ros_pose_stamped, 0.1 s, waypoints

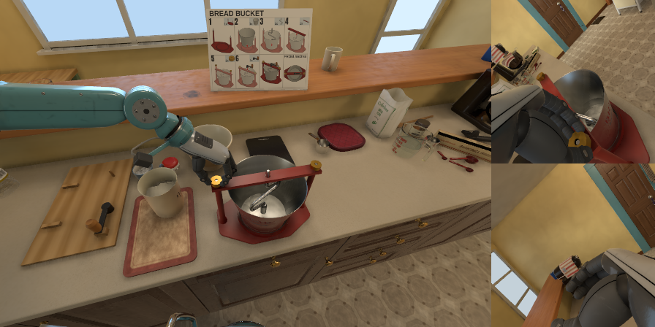R 506 -446 531, 99 0 -14, 0 -100 0, 40, tips 15 19 124, 21 74 125, 4 74 125. L 415 105 216, -1 0 -100, -17 99 1, 20, tips 17 -30 124, 24 -63 125, 6 -66 125. Base. Head 5 46. Camera 113 7 592, 70 6 -72, 8 -100 0
right_pose: {position: {x: 0.5057, y: -0.4460, z: 0.5306}, orientation: {x: 0.755, y: 0.001, z: 0.656, w: 0.000}}
right_gripper: {position: 0.0403}
right_thumb: {thumb_x: 0.0153, thumb_y: 0.0191, thumb_z: 0.1239}
right_index: {index_x: 0.0208, index_y: 0.0745, index_z: 0.1255}
right_middle: {middle_x: 0.0038, middle_y: 0.0743, middle_z: 0.1251}
left_pose: {position: {x: 0.4145, y: 0.1053, z: 0.2162}, orientation: {x: 0.084, y: -0.996, z: -0.002, w: 0.004}}
left_gripper: {position: 0.0196}
left_thumb: {thumb_x: 0.0172, thumb_y: -0.0297, thumb_z: 0.1240}
left_index: {index_x: 0.0236, index_y: -0.0627, index_z: 0.1249}
left_middle: {middle_x: 0.0059, middle_y: -0.0657, middle_z: 0.1253}
base: {forward: 0.0000, left: 0.0000, turn_left: 0.000}
head: {pan: 0.081, tilt: 0.799}

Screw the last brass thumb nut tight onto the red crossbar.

right_pose: {position: {x: 0.5064, y: -0.4462, z: 0.5303}, orientation: {x: 0.756, y: 0.004, z: 0.654, w: -0.001}}
right_thumb: {thumb_x: 0.0153, thumb_y: 0.0200, thumb_z: 0.1239}
right_index: {index_x: 0.0208, index_y: 0.0743, index_z: 0.1254}
right_middle: {middle_x: 0.0038, middle_y: 0.0747, middle_z: 0.1252}
left_pose: {position: {x: 0.4145, y: 0.1044, z: 0.2161}, orientation: {x: -0.028, y: -1.000, z: -0.003, w: 0.003}}
left_gripper: {position: 0.0057}
left_thumb: {thumb_x: 0.0152, thumb_y: -0.0535, thumb_z: 0.1150}
left_index: {index_x: 0.0223, index_y: -0.0520, index_z: 0.1208}
left_middle: {middle_x: 0.0054, middle_y: -0.0531, middle_z: 0.1198}
base: {forward: 0.0002, left: -0.0008, turn_left: 0.000}
head: {pan: 0.087, tilt: 0.798}
